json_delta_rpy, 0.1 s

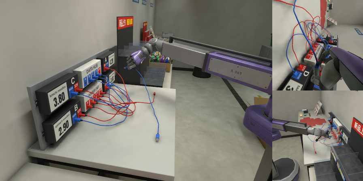R 575 -627 1030, 69 -37 -63, 44 90 -4, 0, tips 19 35 104, 19 60 105, 7 32 69, -8 29 64, -18 31 57. Base. Camera 752 491 1354, -19 -90 -39, -98 20 2

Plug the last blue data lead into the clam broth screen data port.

{"arm": {"position": {"x": 0.3, "y": -0.4, "z": -0.8}, "rotation": {"roll": 0.4, "pitch": 0.2, "yaw": 0.0}}, "base": {"forward": 19.6, "left": -8.3, "turn_left": 0.0}}
